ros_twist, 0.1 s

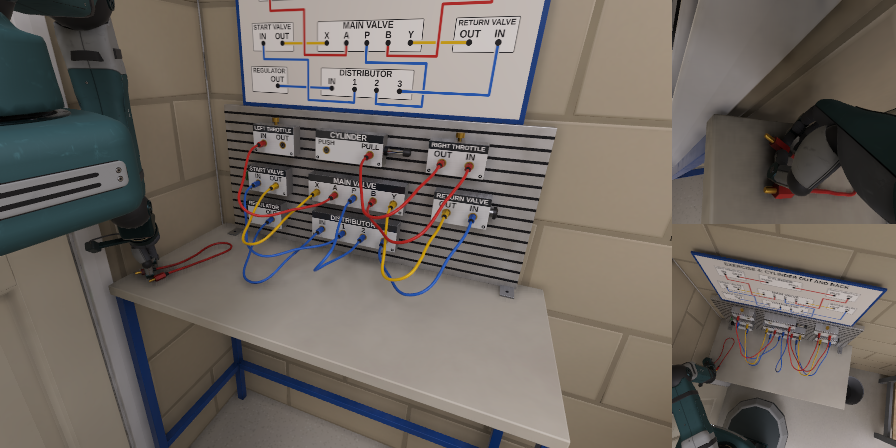R 406 352 -4, 7 -8 -99, 61 79 -2, 2, tips 19 35 104, 19 59 106, 7 44 71. Camera -59 -391 466, 81 43 -39, 47 -88 2

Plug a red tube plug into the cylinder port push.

twist: {linear: {x: 0.000, y: 0.000, z: 0.000}, angular: {x: 0.00, y: 0.00, z: 0.00}}
gripper: {position: 0.000}
thumb: {thumb_x: 0.000, thumb_y: 0.000, thumb_z: 0.000}
index: {index_x: 0.000, index_y: 0.000, index_z: 0.000}
middle: {middle_x: 0.000, middle_y: 0.000, middle_z: 0.000}
